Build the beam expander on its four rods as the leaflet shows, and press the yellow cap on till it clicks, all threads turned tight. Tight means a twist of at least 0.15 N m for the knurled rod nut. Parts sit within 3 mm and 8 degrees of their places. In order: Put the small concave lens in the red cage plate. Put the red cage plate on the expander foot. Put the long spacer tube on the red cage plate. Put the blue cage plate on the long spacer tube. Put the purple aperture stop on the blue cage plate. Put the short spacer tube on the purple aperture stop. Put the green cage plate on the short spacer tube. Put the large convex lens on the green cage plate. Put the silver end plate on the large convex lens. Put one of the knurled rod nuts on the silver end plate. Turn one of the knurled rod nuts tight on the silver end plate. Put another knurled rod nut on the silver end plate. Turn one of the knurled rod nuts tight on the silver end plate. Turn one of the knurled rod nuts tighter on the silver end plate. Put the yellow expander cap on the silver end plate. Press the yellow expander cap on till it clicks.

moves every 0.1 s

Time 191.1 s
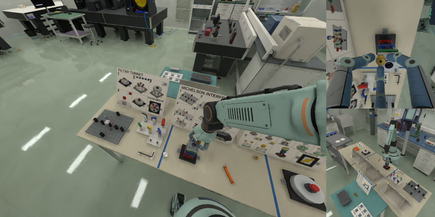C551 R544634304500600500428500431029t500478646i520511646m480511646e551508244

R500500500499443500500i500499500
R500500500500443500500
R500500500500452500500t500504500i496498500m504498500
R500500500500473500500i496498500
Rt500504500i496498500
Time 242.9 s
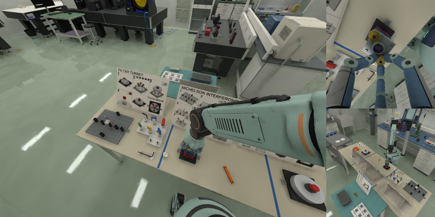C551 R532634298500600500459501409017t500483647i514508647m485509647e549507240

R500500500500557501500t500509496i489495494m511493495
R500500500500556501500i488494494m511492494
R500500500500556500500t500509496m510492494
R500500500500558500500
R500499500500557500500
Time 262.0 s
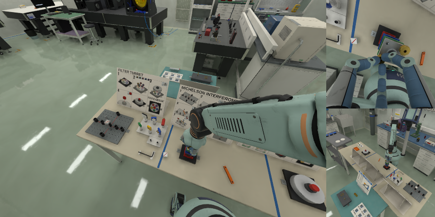C551 R532633298500600500581500441010t500490644i515502645m490510644e549507240

R500504500500551500500
R500504500500532500500
R500504500499512500500
hold
hold
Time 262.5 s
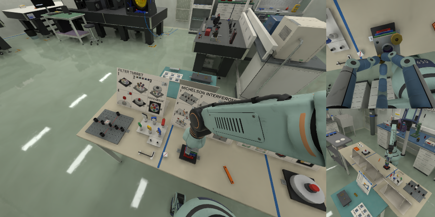C551 R532633298500600500544500410011t500490644i515501645m492512644e549507240

R500500500500500500500
hold
hold
hold
R500500500
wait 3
Ri491499496m506493496
Rt500502499i493500497m504494497
Rt500496500i499503499m498497499
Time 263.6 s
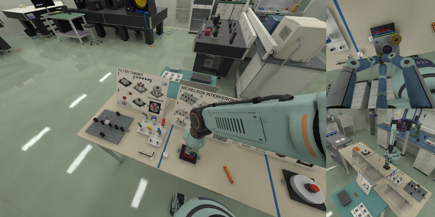C551 R532633298500600500544500410010t500489645i513503645m491511645e549507239

Rt500490501i505507501m492501501
Rt500489502i507508502m490502502
Rm491501502
Rm495500501
R500502500500487500500
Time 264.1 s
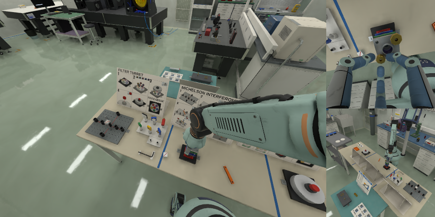C551 R532633298500600500546500411028t500478646i519511646m481511647e549507240

R500504499500465500500
R500504499500451500500
R500501500500449500500
R500500500500448500500
R500500500500447500500
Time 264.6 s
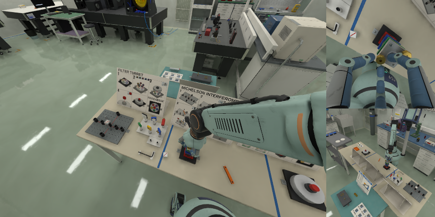C551 R532634297500600500598500481030t500478647i519515647m480511647e549507240

R499500501500447500500
R499500502500448500500i501495500
R498500502500448500500
R499500500500448500500i502496500
R500501500500461500500i501499500
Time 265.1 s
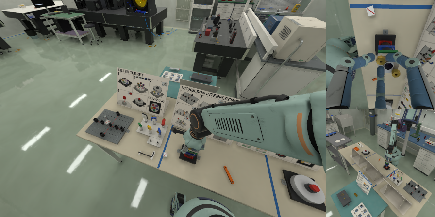C551 R532634297500600500572500569029t500478647i519511647m480511647e549507240

R501503500500483500500t500501500i499499500m501499500
R500504500500496500500t500505500i495498500m504498500
Rm505498500
Rt500505500i495497500m505499500
Rt500505500i500500499m505499500
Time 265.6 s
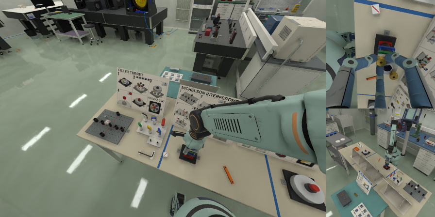C551 R532635297500600500566500575020t500483647i516510647m483508647e548507241

Rt500505500i500500499m501502500
Rt500504498i493496497m506498497
Rt500510494i482490491m515493492
Rt500516490i475485485m523487485
Rt500518490i475486484m524487484
hold
Ri476489485
Ri475489485
hold
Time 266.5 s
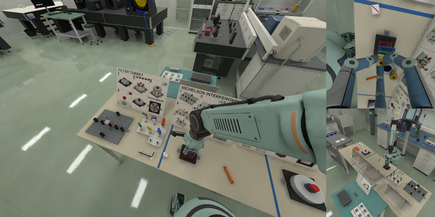C551 R532635297500600500566500575016t500485646i515507646m485507646e548507241

R500499500500503500500
R501499500500507500500
R501499500500509500500
R501499501500510500500
R501499501500511500500i474490485m522485485
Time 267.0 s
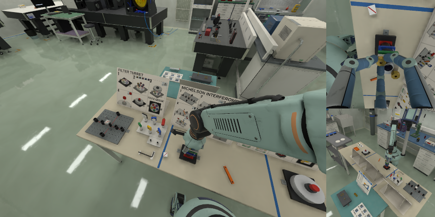C551 R532635297500600500575500566016t500485646i515507646m486508646e549507241

R500499501500511500500
R500499501500511500500
R500499501500511500500i473491484
R500499501500511500500
R500499501500510500500
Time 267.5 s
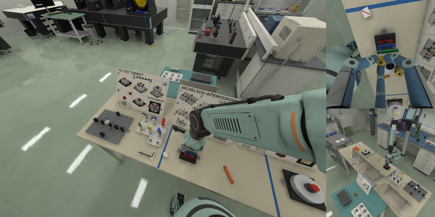C551 R532635297500600499587500550015t500485646i515508646m486508646e548508242

R500499501501510500500m520484485
R500499502501511500500m520488486
R500499502500511500500
R501499502500511500500
R501499502500511500500
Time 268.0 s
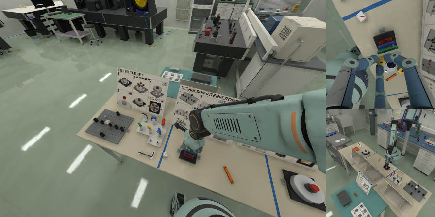C551 R532635297500600500594500533015t500485646i515508646m486505645e549507241

R500499501500511500500
R501500502500511500500
R501500502500511500500
R501499502501511500500i472492484m520488487
R501499502501511500500
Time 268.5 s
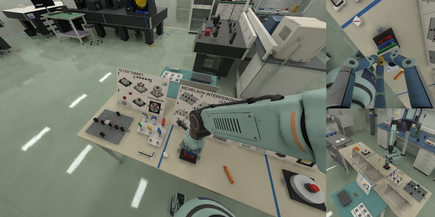C551 R532635297500600500599500514015t500485646i516507647m487506645e549507242

R501499502500511500500
R501500502500511500500
R501500502500508500500
hold
hold
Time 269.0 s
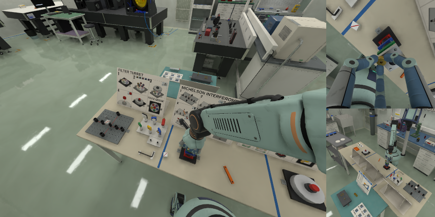C551 R532635297500600500600500500015t500485646i516507647m487506645e549508242

R500500501500500500500
hold
R501500501
Rt501518490i471493484m519487488
R500500500500500500500
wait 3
Rt501515491i475490485m517488489
Rt500507497i487496495m508494496
Rt500499500i500501500m499500500
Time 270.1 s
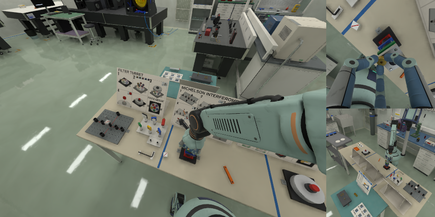C551 R532635297500600500600500501015t500486646i516507647m487506646e548507241

Rt500498500i502502500m498501500
Rt500496500i503503500m496502500
Rt500493500i504504499m494504500
Rt500493500i504505499
Rm497503501
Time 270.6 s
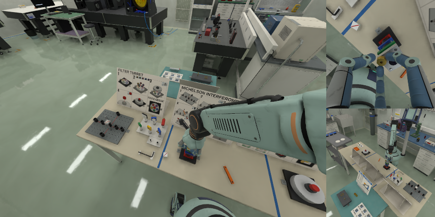C551 R532635297500600500600500500029t500478646i521510646m481510646e548507241

Ri502504500
hold
Ri500503501
hold
Rt500500501
Ri499502501
R502493501500495500500
R504483502500487500500
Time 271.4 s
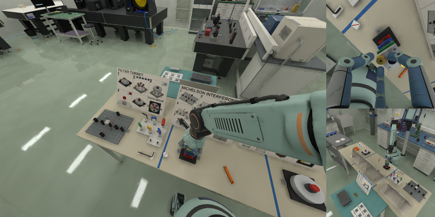C551 R532633297500600500600500506033t500476647i522514647m479512647e549507240

R507484503500472500500i499501500
R509492504500455500500i499499500
R510499505500446499500i499498500
R510500505500445499500
R510500505500444500500
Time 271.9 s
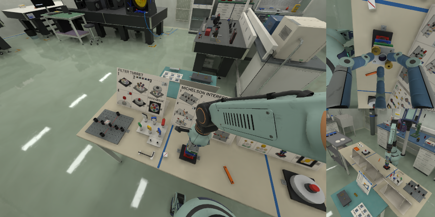C551 R537629300500600500559500581032t500476647i521512647m480512647e550507237

R510500504500443500500
R510500504500444499500
R510500505500444499500
R510500505499443499500
R510500504499445499500
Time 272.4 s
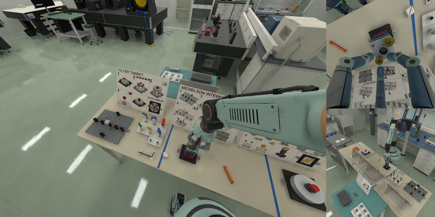C551 R543630302500600500459500591032t500476647i521512647m480512647e551507239

R508502503500453500500
R506505503500465500500
R504508502500478499500
R502511501t500503500i497498500m502499500
R500509500t500506500i495497500m505498500
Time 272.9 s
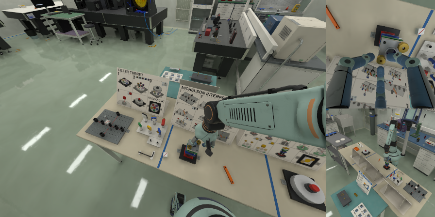C551 R545633303500600500423500564029t500477647i519511647m480511647e551508242

Rt500506500i495497500m505498500
R500500499500500500500t500506500i495497500m505497500
Rt500506500i499499499m505497500
R500500500t500506500m501499500
Rt500503499i494497498m504497498
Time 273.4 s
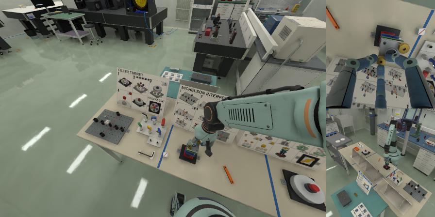C551 R545634303500600500423500564019t500484648i516509647m484510648e551508243

Rt500505496i490495496m509495495
Rt500508495i489494495m512493494
Ri491495496m511493494
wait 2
R500500500500523500500i491496496
R500501500501546501500m511493494
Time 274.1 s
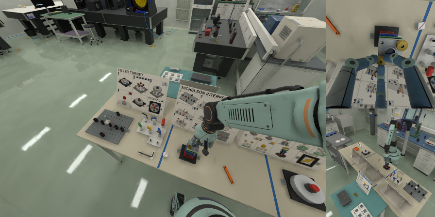C551 R545634303500600500440500580016t500485646i514506646m486510647e551508243

R500501500501555501500i489496495m511492494
R500501500500556500500i487498495m510490494
R500501500500556500500t500508497m510489494
R501501500500555500500i487499495m509488494
R501501500500556500500
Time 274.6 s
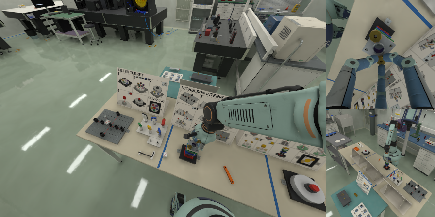C551 R545634303500600500538500593015t500486646i515505646m487510646e551508243

R501501500500555500500i486500494
R501501500500556500500
R501501499501557500500
R502501499501555500500
R502501499500556501500t500507496i486502495m507488494
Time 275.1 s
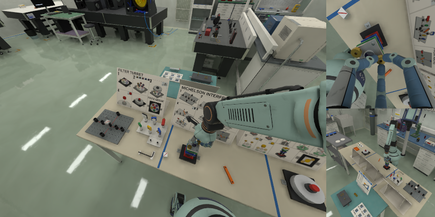C551 R545633303500600500599500514013t500485647i514505645m488509646e551508243

R501502499500556501500t500505498i491503498m504491497
R501504499500556500500t500504498i494498498m504497498
R500504499500555500500
R500504499500555500500t500503498i493497497m506497497
R500504500499556500500t500504498i490497496m506496497
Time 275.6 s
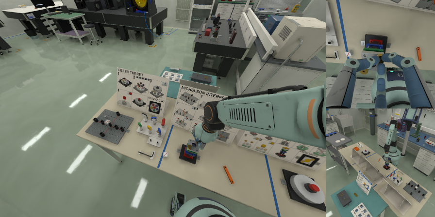C551 R545633303500600500562500422009t500489644i514502645m491508645e551508242

R501505500499553500500
R501504500500533500500
R501504500500512500500
hold
hold
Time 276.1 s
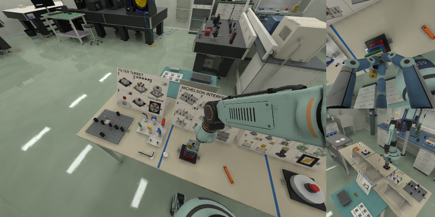C551 R545633303500600500527500404009t500489644i514502645m491509645e551508243

R500500500500500500500
hold
hold
Rt500505498m506493496
R500500500
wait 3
Ri490498496
Rt500503498i492499496m504494496
Rt500497500i498503499m498498499
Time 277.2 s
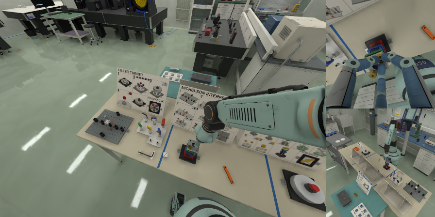C551 R545633303500600500527500404009t500489645i513502645m490509645e551508242

Rt500491502i505507501m492501501
Rt500489502i507508502m490503502
Rt500491502i507507502
Ri503504501
Rt500499500
hold
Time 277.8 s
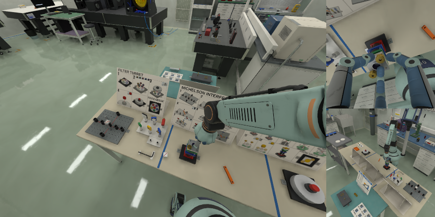C551 R545633303500600500527500404029t500477647i519511647m481511647e551508242

R500502500500487500500
R500504500500467500500
R500504500499455500500
R500502500499452500500
R500500500500451500500
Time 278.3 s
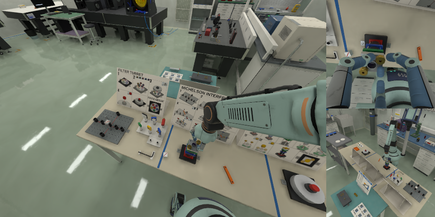C551 R545634303500600499576500435029t500477647i519511647m480511647e551508244

R500500500500452500500
R500501499500464500500
R500503500500484500500t500501500i499499500m501499500
R500504499t500505500i495497500m504497500
Rm505497500
